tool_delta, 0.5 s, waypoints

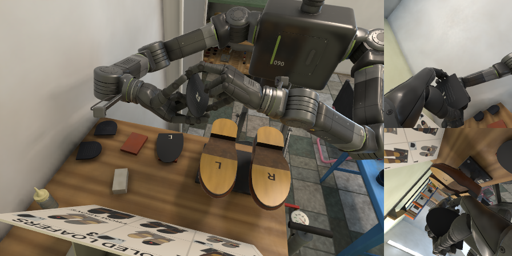R 17 311 409, 84 -50 -20, 48 87 -11, 96, tips 15 -11 123, 23 104 125, 6 104 126, -10 41 58, -22 40 53. L 32 307 438, -83 51 20, 50 86 -12, 86, tips 15 3 124, 24 -99 125, 6 -98 125, -10 -43 56, -22 -42 51. Base. Camera 578, 3 70 71, 100 -4 0

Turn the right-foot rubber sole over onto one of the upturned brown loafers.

R500500482497500499500t500499500i500502499m500503500r500499506l501499505 L499504491498500500486t501489502i500505501m500506500r500500500l500500500 B500500500
